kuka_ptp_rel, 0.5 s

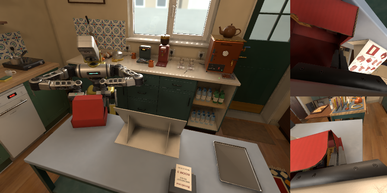R joints 92 37 -100 138 -155 97 103, 446 -103 141, 88 -1 -48, -2 -100 -1, 2. L joints 93 37 -100 138 -155 97 103, 446 103 145, 88 1 -47, -3 100 -2, 2. Torso joints 337. Base. Camera 1352 276 800, -83 13 -54, 14 99 3

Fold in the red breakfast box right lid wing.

R: PTP_REL {A1 5.75, A2 -4.09, A3 -13.53, A4 0.97, A5 -7.53, A6 1.22, A7 11.14}
R: GRIP(0.0)
L: PTP_REL {A1 5.74, A2 -3.95, A3 -14.04, A4 1.28, A5 -8.23, A6 1.04, A7 11.18}
L: GRIP(0.0)
SET_torso({t1 4.4})
